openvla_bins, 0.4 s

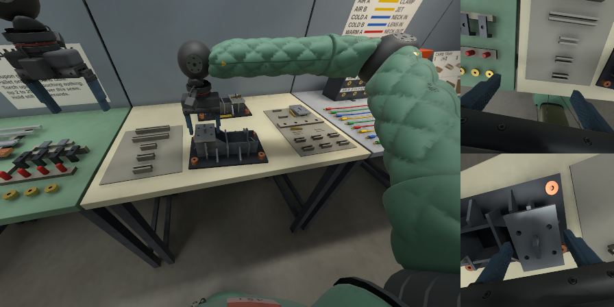R -88 -82 531, 0 74 67, -99 8 -9, 81. L -386 -120 394, 0 74 67, 99 -7 8, 110. Camera 389, 0 -74 -67

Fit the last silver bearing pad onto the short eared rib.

162 88 123 128 149 148 196 128 128 128 128 128 128 255
